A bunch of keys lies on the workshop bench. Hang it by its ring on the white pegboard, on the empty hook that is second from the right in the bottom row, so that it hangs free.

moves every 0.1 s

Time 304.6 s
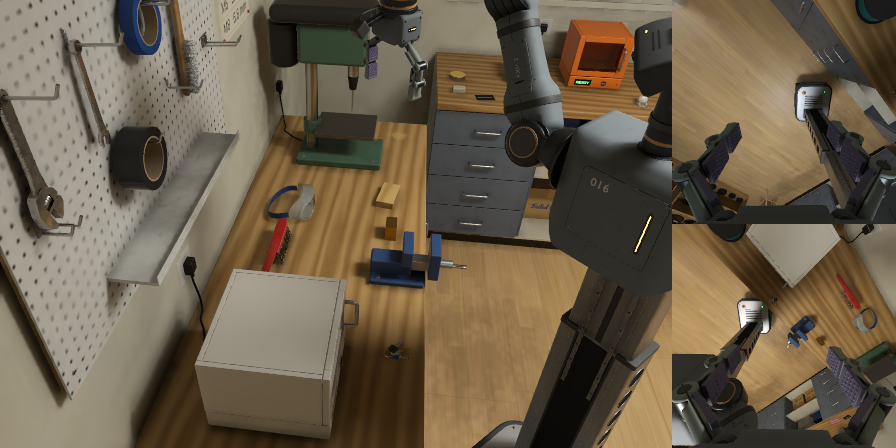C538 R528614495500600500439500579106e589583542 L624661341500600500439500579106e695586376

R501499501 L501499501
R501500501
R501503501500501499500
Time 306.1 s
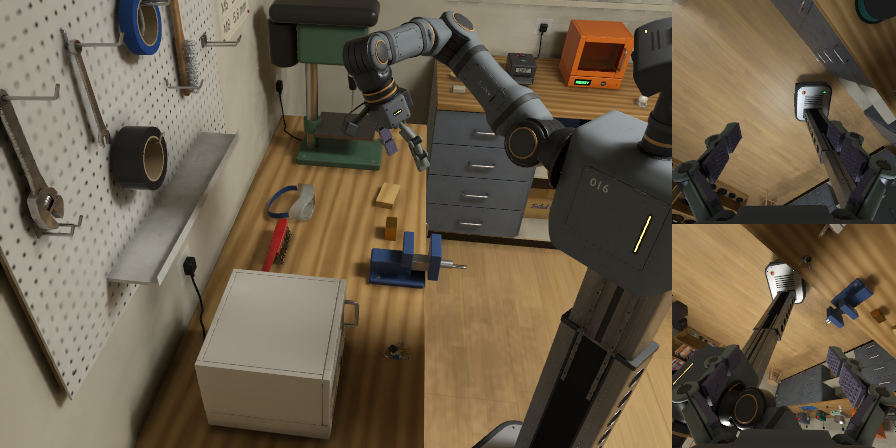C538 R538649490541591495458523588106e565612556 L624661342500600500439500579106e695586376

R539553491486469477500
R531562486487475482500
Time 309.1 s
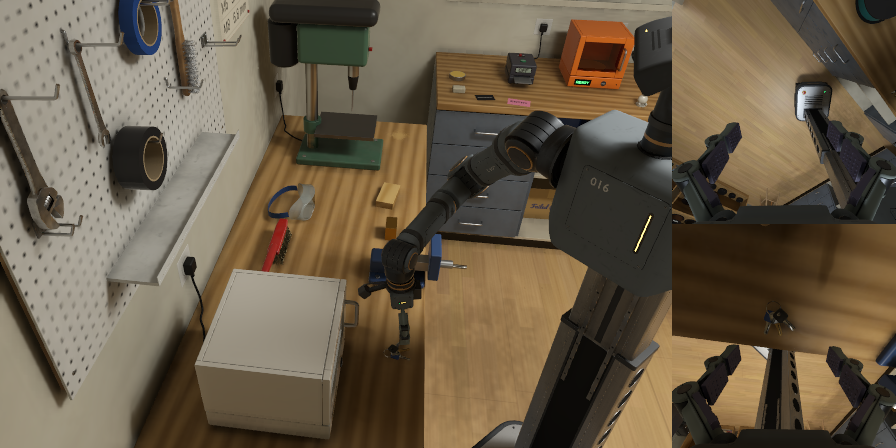C538 R544769488509600500501500600106e588698551 L624661342500600500439500579106e695586376

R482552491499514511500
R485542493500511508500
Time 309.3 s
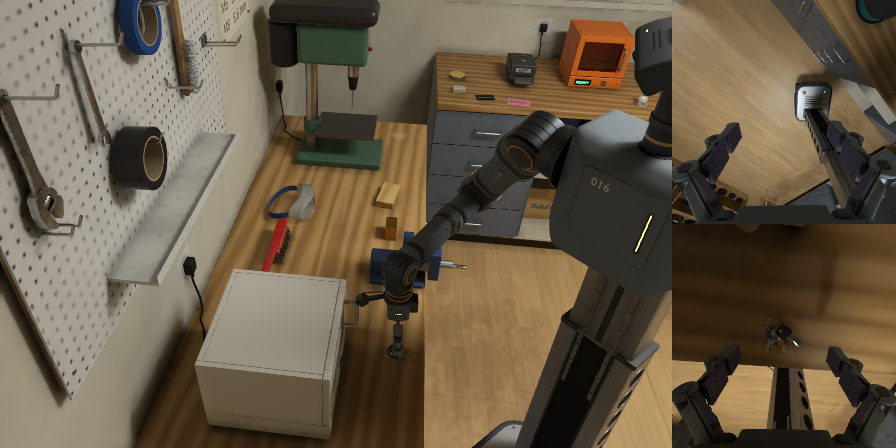C538 R542775487505600499506500600106e594704545 L624661341500600500439500579106e695586376

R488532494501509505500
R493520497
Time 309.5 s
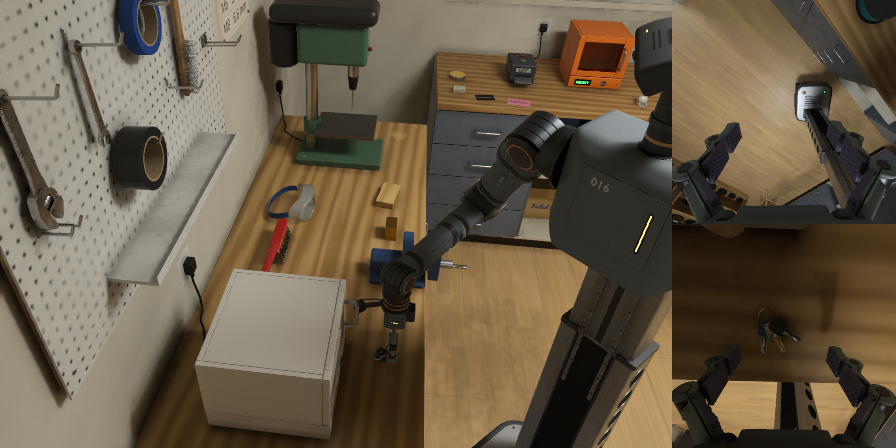C538 R539783485501600500513500599106e597708541 L624661341500600500439500579106e695586376

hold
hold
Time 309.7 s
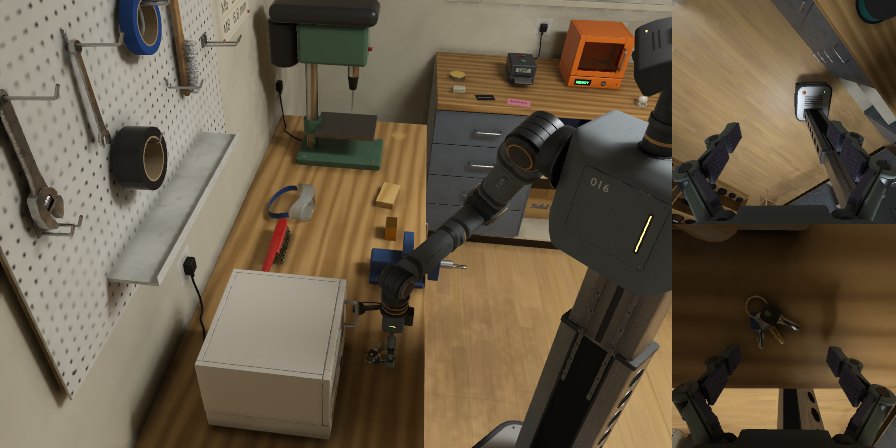C538 R539784485501600500514500599106e597709538 L624661341500600500439500579106e695586376

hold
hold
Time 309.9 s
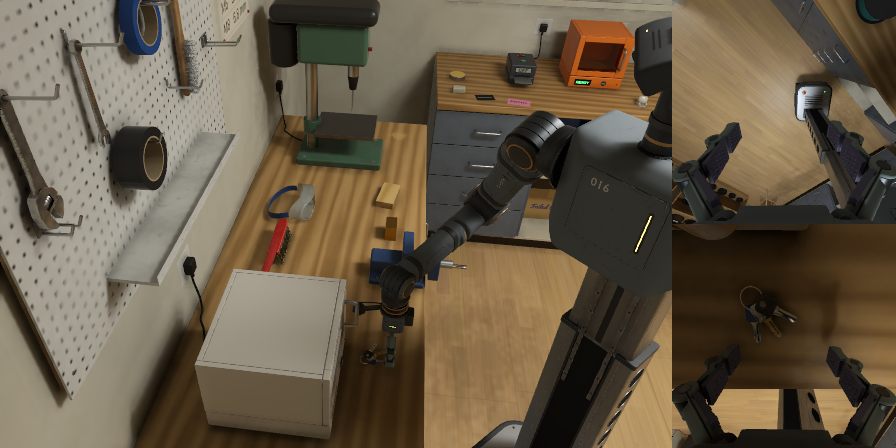C538 R539784485500600500514500599106e598709538 L624661341500600500439500579106e695586376

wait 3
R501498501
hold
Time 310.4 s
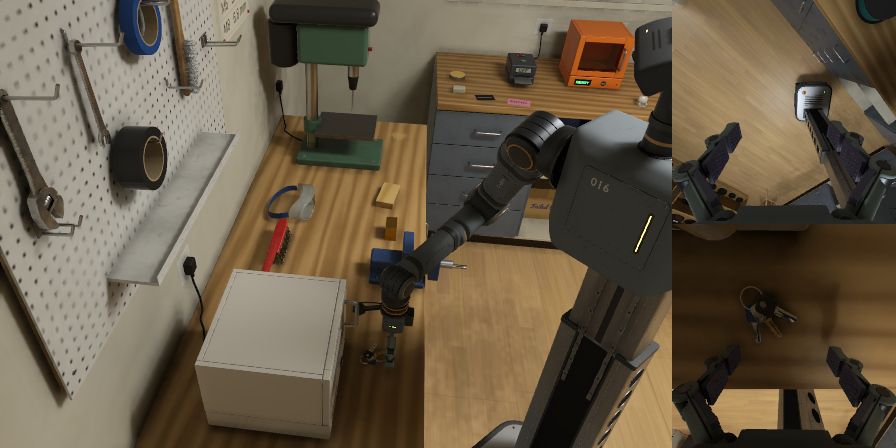C538 R539784485500600500514500599106e598709538 L624661341500600500439500579106e695586376

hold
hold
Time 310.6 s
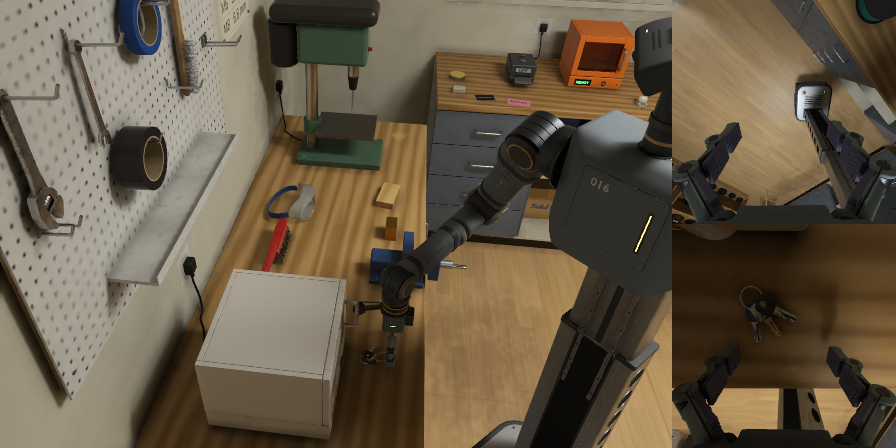C538 R539784485500600500514500599106e598709538 L624661341500600500439500579106e695586376

hold
R495494499501500505460
R489489497502500511460
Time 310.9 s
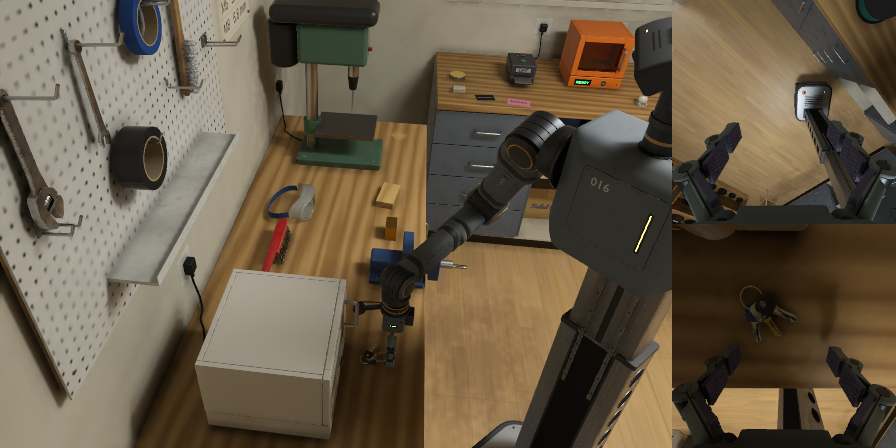C538 R538784485500600500514500599106e598709538 L624661341500600500439500579106e695586376

R483485495502500517460
R481484494503499520460
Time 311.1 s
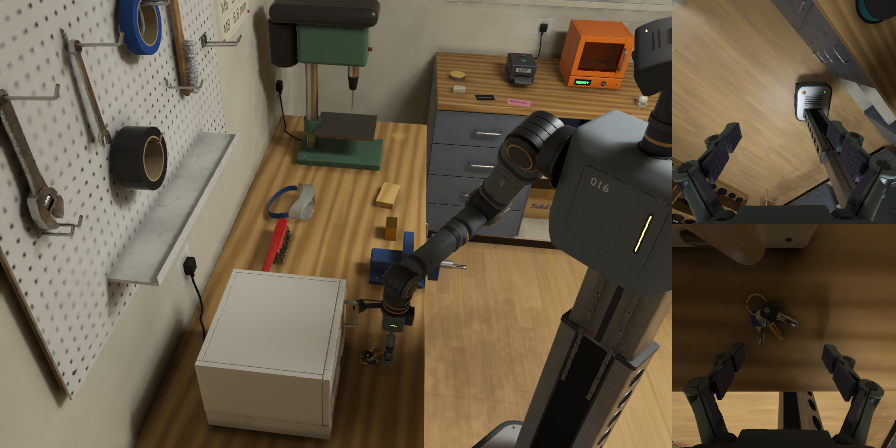C538 R536782484492600502514500599092e599709538 L624661341500600500439500579106e695586376

R479485493503499523460
R478487494503499523460
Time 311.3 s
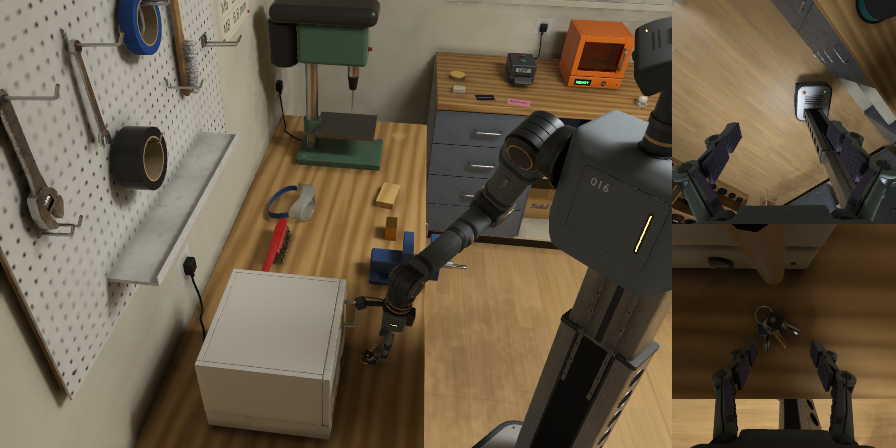C538 R533779483480598503514500599063e602710537 L624661341500600500439500579106e695586376

R479492495502499522460
R481497496502499520460
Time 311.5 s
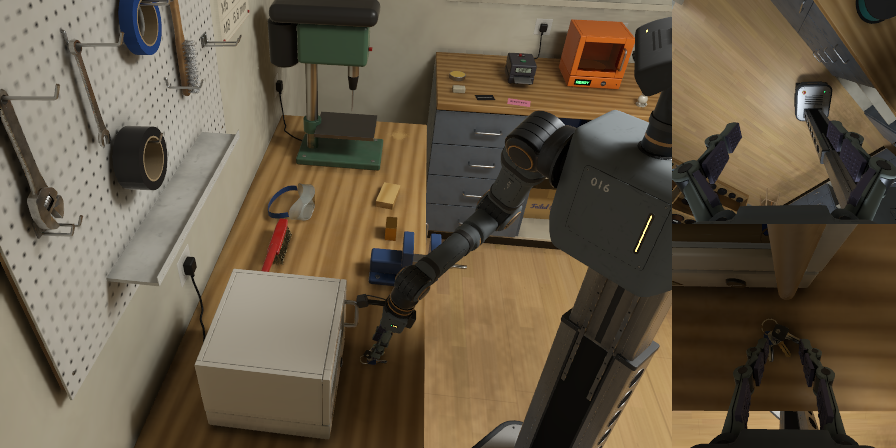C538 R529778482469595504513500599034e606711535 L624661341500600500439500579106e695586376

R485503497502499516466
R488505499501500512500
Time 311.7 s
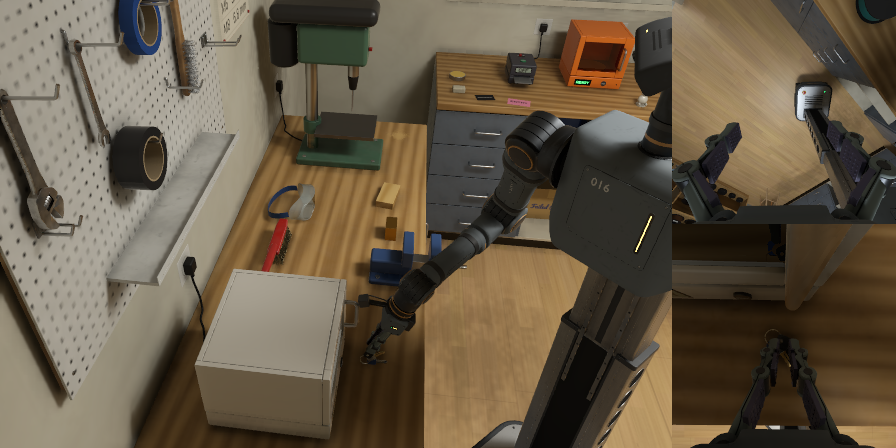C538 R526778482459591505513500599005e609712533 L624661341500600500439500579106e695586376

R493505500501500508500
hold
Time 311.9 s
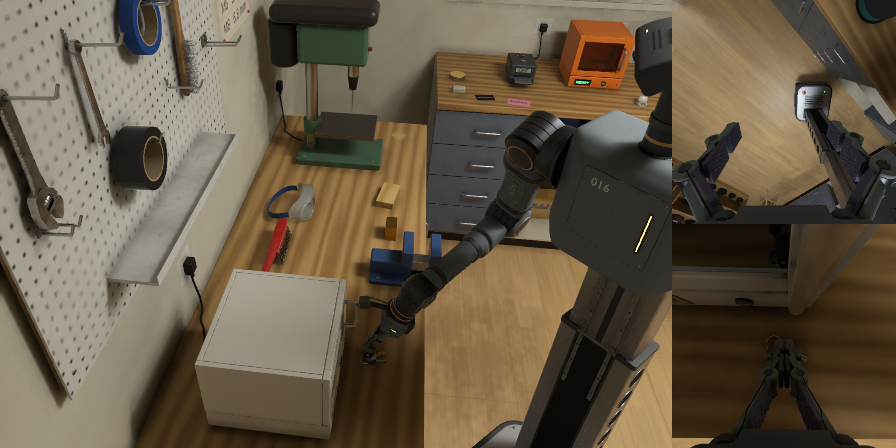C538 R525779481455589506513500599000e610713531 L624661341500600500439500579106e695586376

hold
hold
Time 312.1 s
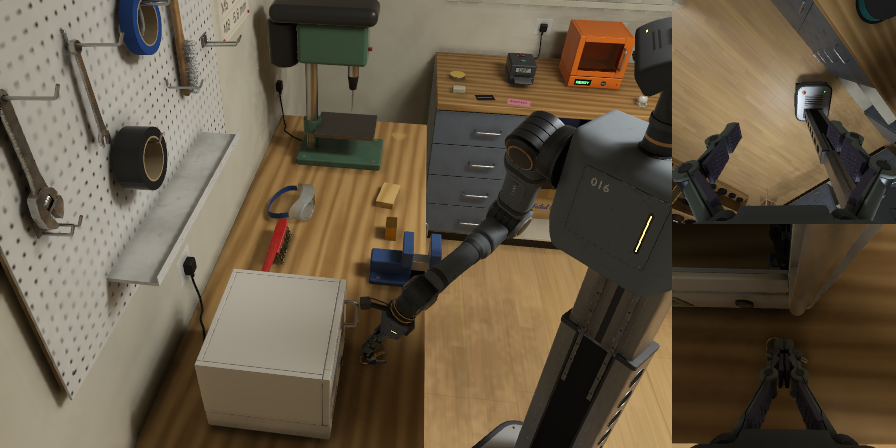C538 R524779481453588506513500599000e611713531 L624661341500600500439500579106e695586376

hold
R501505500
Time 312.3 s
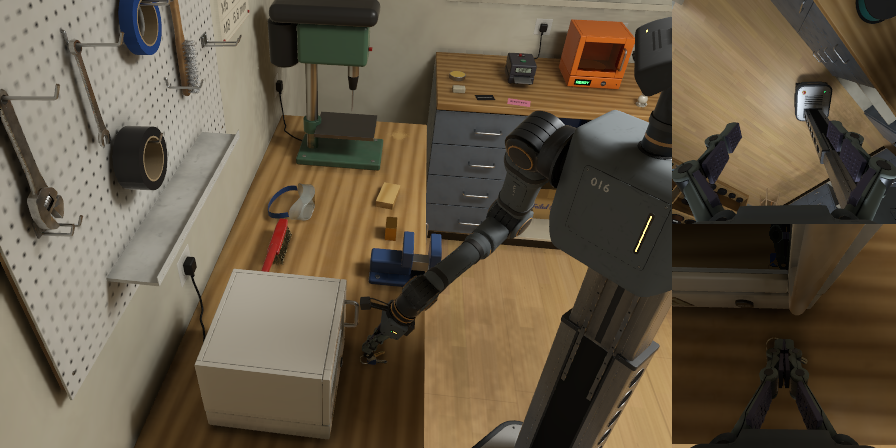C538 R524779481453588506513500599000e611713531 L624661341500600500439500579106e695586376

R501510500
R501511500
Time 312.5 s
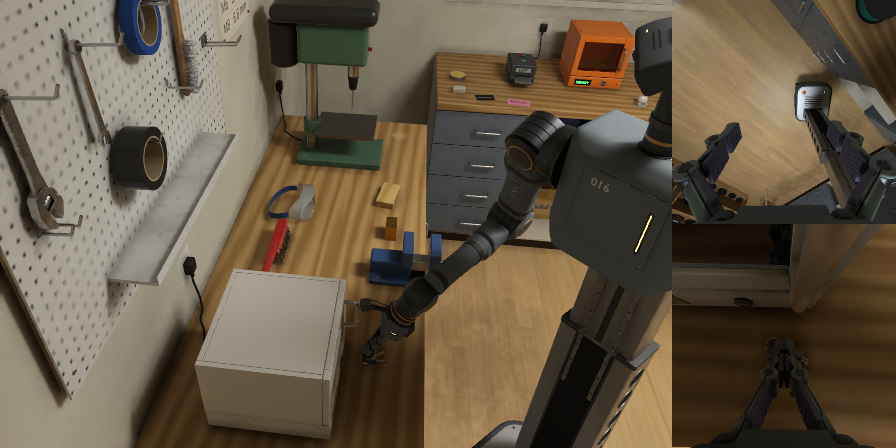C538 R524781481453588506513500599000e611713530 L624661341500600500439500579106e695586376

R501509500
R506505500
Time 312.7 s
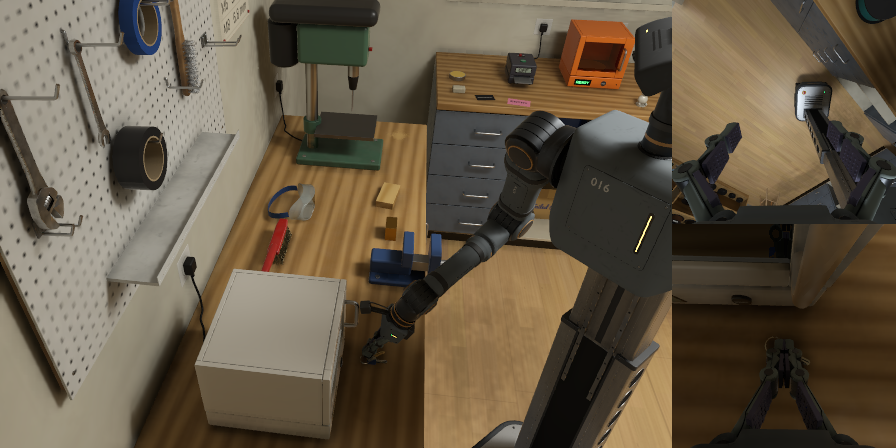C538 R524782481453588506513500599000e611713529 L624661341500600500439500579106e695586376

R512502499
R518502499
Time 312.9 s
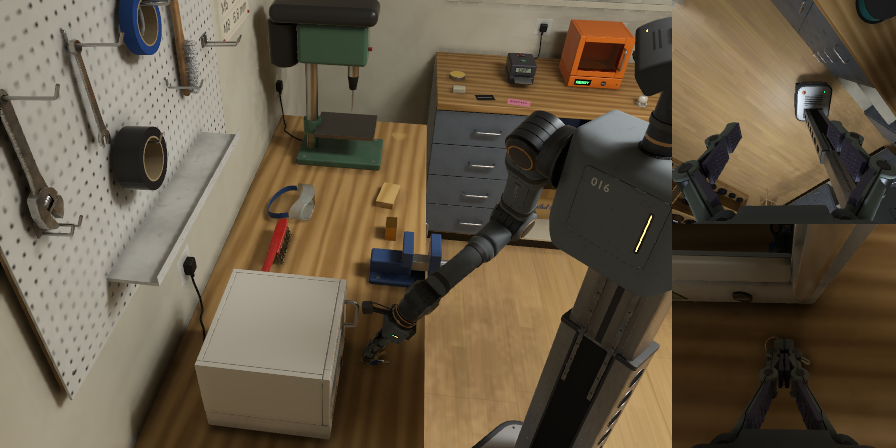C538 R526782481453588506513500599000e613713529 L624661341500600500439500579106e695586376

R521502499
R522502499
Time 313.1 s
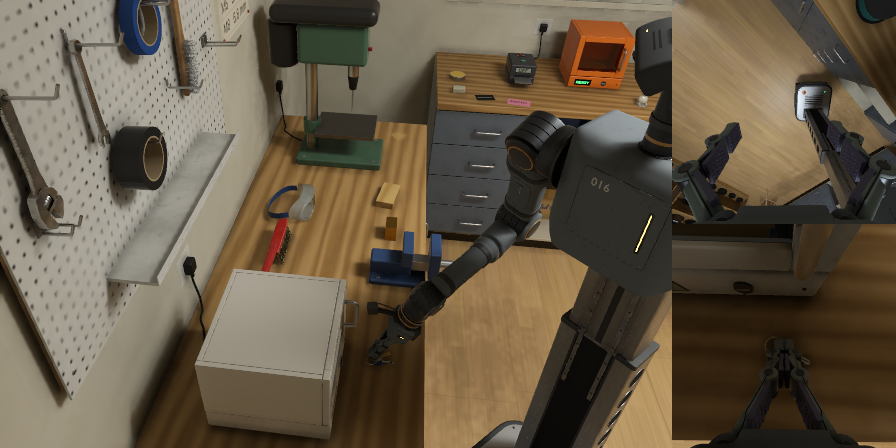C538 R528782480453588506513500599000e616713528 L624661341500600500439500579106e695586376

R522502499
R521502499
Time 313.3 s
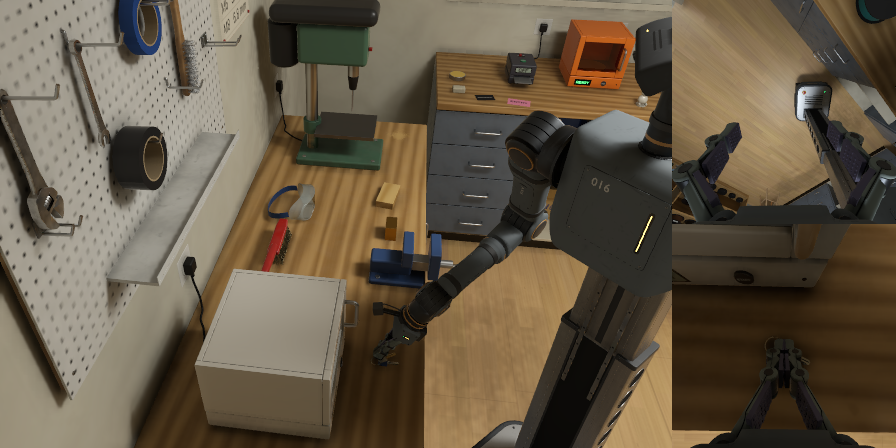C538 R532782480453588506513500599000e619713527 L624661341500600500439500579106e695586376

R520501500
R515499500
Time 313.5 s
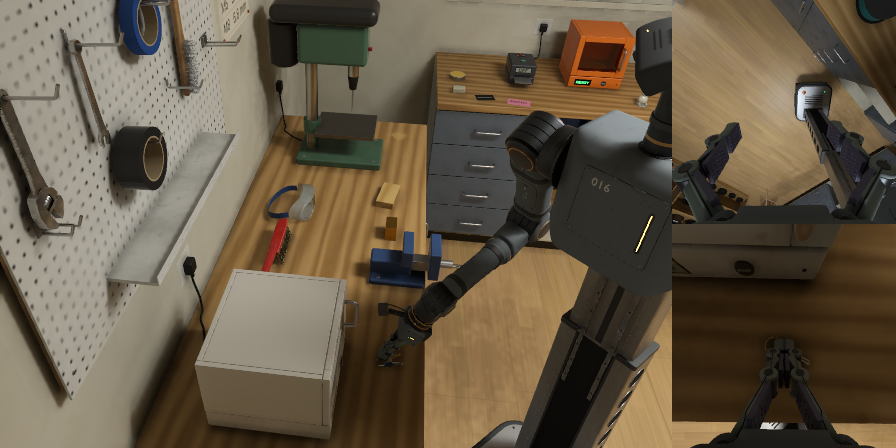C538 R535782480453588506513500599000e622712527 L624661341500600500439500579106e695586376

R510495501
R504489501
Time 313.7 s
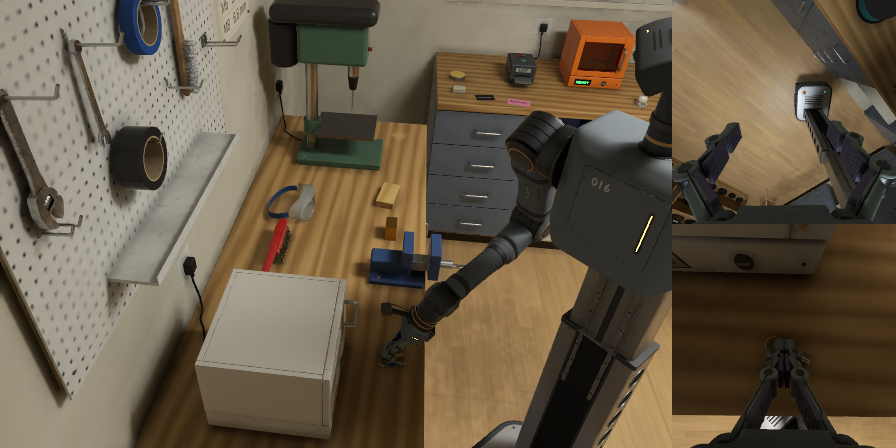C538 R537782480453588506513500599000e624712526 L624661341500600500439500579106e695586376

R502484501
R501486501
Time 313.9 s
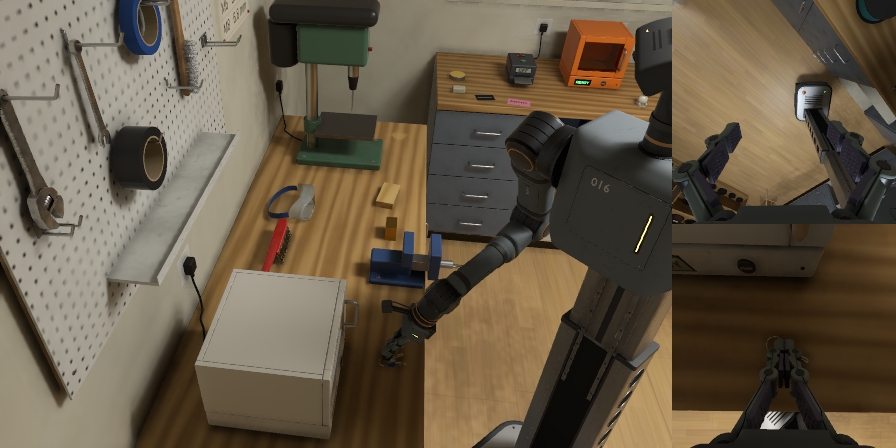C538 R537779480453588506513500599000e625712527 L624661341500600500439500579106e695586376

hold
hold
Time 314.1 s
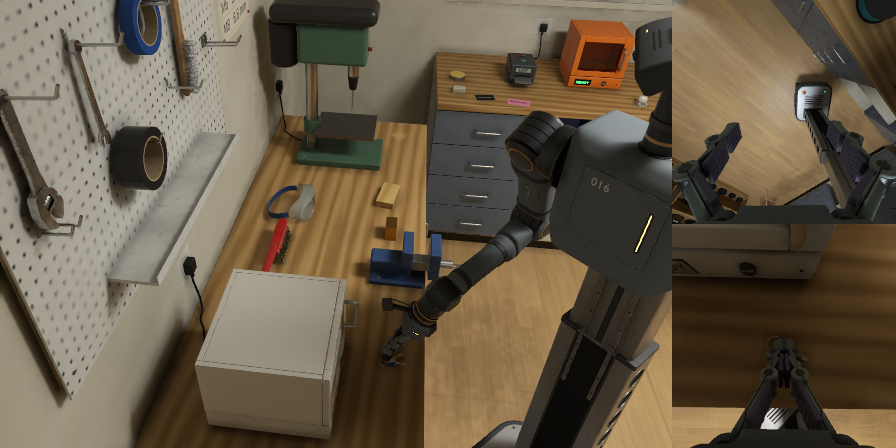C538 R537778480453588506513500599000e625712527 L624661341500600500439500579106e695586376

hold
hold
R497503500500498495540
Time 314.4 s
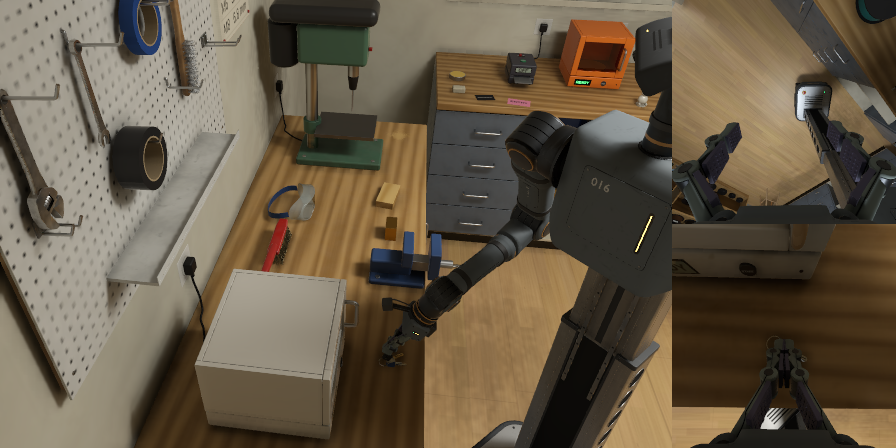C538 R537778480453588506513500599000e625712527 L624661341500600500439500579106e695586376

R494507498500496489540
R492510498500494483540
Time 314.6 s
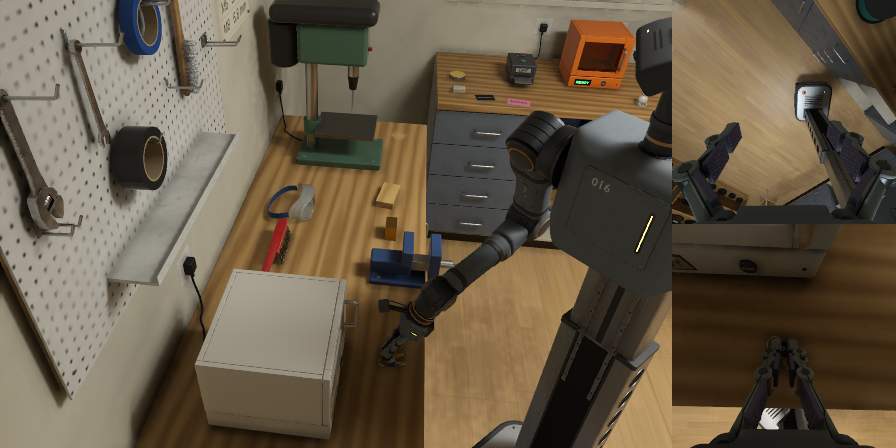C538 R536779479459591505510499599013e622712528 L624661341500600500439500579106e695586376

R493511497500492479540
R495510498499491477540
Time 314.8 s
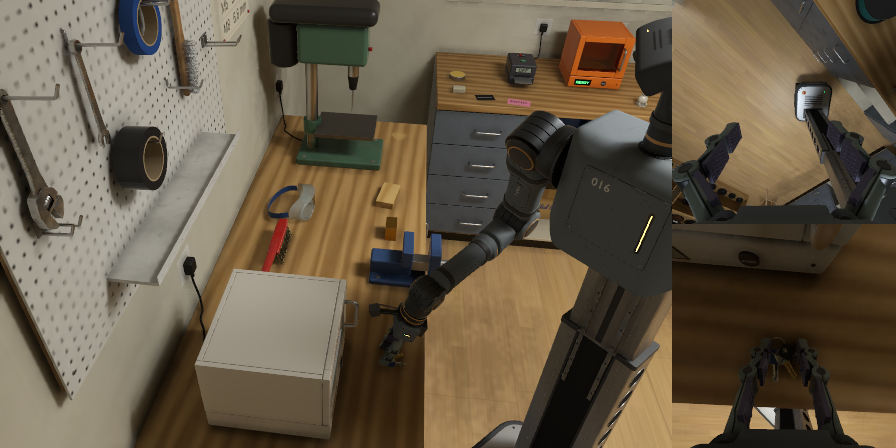C538 R535781479469595504506498600041e615713529 L624661341500600500439500579106e695586376

R497507499499491476540
R499504500499492478540
